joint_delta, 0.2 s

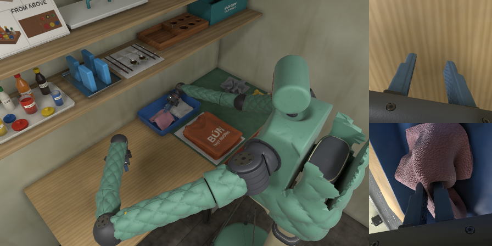R joints 46 25 -38 49 95 -75 2, 965 -238 63, 7 78 -62, -5 -62 -78, 10. L joints 63 57 -79 104 73 -81 -70, 738 340 182, 0 -1 -100, 89 -45 1, 39. Torso joints 871. Base. Camera -99 831 1440, 45 -55 -71, -77 -64 0

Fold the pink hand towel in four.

R500498507484507495483496 B500500500
